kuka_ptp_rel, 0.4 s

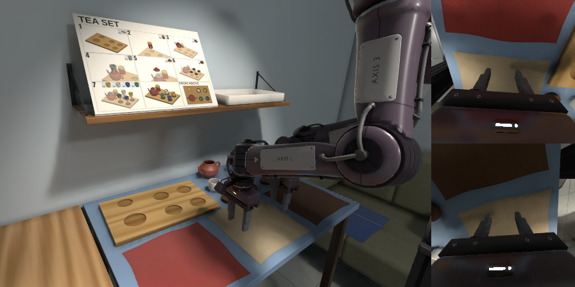R joints 8 3 -51 72 -27 -73 -3, 325 46 50, 0 0 -100, -98 20 0, 52. L joints -17 12 -1 91 -34 -70 -53, 329 241 49, 0 0 -100, 100 -2 0, 54. Torso joints 930. Base. Camera -109 695 502, 74 -59 -31, -61 -79 5

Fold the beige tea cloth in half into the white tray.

R: PTP_REL {A1 1.50, A2 0.65, A3 -1.38, A4 -0.74, A5 -3.88, A6 1.48, A7 -4.58}
R: GRIP(49.0)
L: PTP_REL {A1 0.21, A2 0.23, A3 -0.41, A4 -0.56, A5 0.41, A6 0.44, A7 -0.04}
L: GRIP(48.5)
